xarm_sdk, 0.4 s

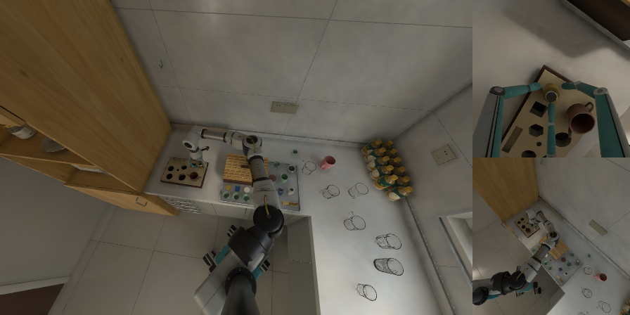R 621 -266 51, -1 1 -100, -59 80 1, 51, tips 0 -32 199, 27 16 200, -27 16 200. Base. Head -46 59. Camera 53 -58 1072, 36 -37 -86, -72 -70 0
arm.set_servo_cartesian([620.8, -266.4, 50.9, 179.3, -0.3, -143.6])
arm.set_gripper_position(247)
arm.move_thumb(0.0, -32.0, 199.3)
arm.move_index(27.4, 16.2, 199.8)
arm.move_middle(-27.4, 16.1, 199.7)
base.move(0.0, 0.0, 0.0)
head.move(-45.8, 58.8)

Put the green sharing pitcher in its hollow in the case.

arm.set_servo_cartesian([621.3, -266.8, 80.0, 179.3, -0.3, -143.6])
arm.set_gripper_position(251)
arm.move_thumb(0.0, -32.6, 199.3)
arm.move_index(27.6, 16.4, 199.8)
arm.move_middle(-27.5, 16.4, 199.6)
base.move(0.1, 0.0, 0.0)
